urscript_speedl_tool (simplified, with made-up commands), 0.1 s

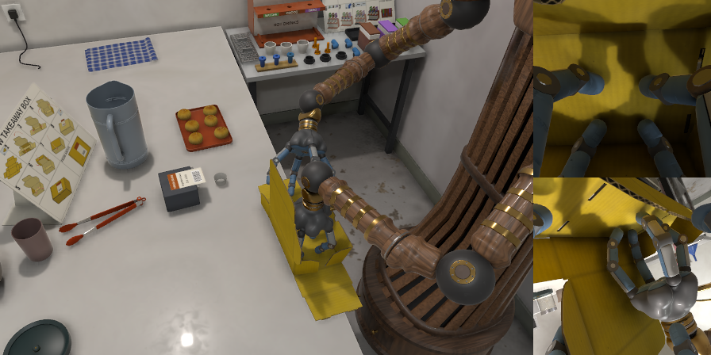R 105 971 970, -13 52 -84, 28 -80 -54, 181, tips 0 -100 179, 100 0 179, 0 100 179, -102 0 179. L 116 1065 817, -3 100 1, 86 3 -50, 57, tips 0 37 178, 39 1 179, 0 -39 179, -39 0 179. Base. Camera 1836, 0 69 72, 100 0 0

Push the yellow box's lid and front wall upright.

right: speedl(in_tool([-0.027, -0.030, -0.020, 0.28, 0.54, 0.12]), a=5)
right: rq_move(11)
right: set_thumb([0.000, -0.041, 0.002])
right: set_index([0.034, 0.000, 0.000])
right: set_middle([0.000, 0.034, 0.000])
right: set_ring([-0.049, -0.002, 0.000])
left: speedl(in_tool([0.000, 0.000, 0.000, 0.12, 0.09, -0.01]), a=5)
left: rq_move(168)
left: set_thumb([0.000, 0.000, 0.000])
left: set_index([0.000, 0.000, 0.000])
left: set_middle([0.000, 0.000, 0.000])
left: set_ring([0.000, 0.000, 0.000])
set_base([0.000, 0.000, 0.00])
